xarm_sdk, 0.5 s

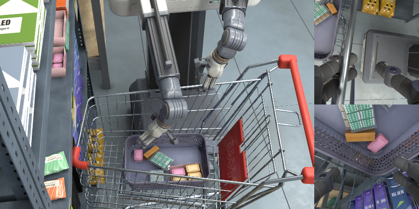R 534 -192 694, -31 -29 -91, 63 -78 4, 74, tips 0 -46 145, 12 44 146, -12 45 147. L 419 0 833, -18 -35 -92, -98 -4 21, 25, tips 0 21 145, 12 -21 146, -12 -20 146. Camera 1496 -273 1913, -67 7 -73, 12 99 -1
right.set_servo_cartesian([534.0, -192.1, 694.1, 177.7, 24.8, 37.8])
right.set_gripper_position(497)
right.move_thumb(0.0, -46.1, 145.2)
right.move_index(11.5, 44.5, 146.3)
right.move_middle(-11.5, 45.1, 146.6)
left.set_servo_cartesian([419.0, 0.4, 833.3, 166.9, -19.7, -83.1])
left.set_gripper_position(167)
left.move_thumb(0.0, 21.4, 145.5)
left.move_index(11.5, -20.7, 146.4)
left.move_middle(-11.5, -20.5, 146.3)

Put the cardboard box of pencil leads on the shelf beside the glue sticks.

right.set_servo_cartesian([535.9, -186.5, 650.2, 175.8, 28.1, 30.0])
right.set_gripper_position(494)
right.move_thumb(0.0, -46.2, 145.0)
right.move_index(11.5, 44.8, 146.3)
right.move_middle(-11.5, 44.4, 146.5)
left.set_servo_cartesian([419.7, 3.3, 832.2, 166.8, -19.4, -82.5])
left.set_gripper_position(178)
left.move_thumb(0.0, 21.6, 145.5)
left.move_index(11.5, -24.1, 147.3)
left.move_middle(-11.5, -20.6, 146.3)
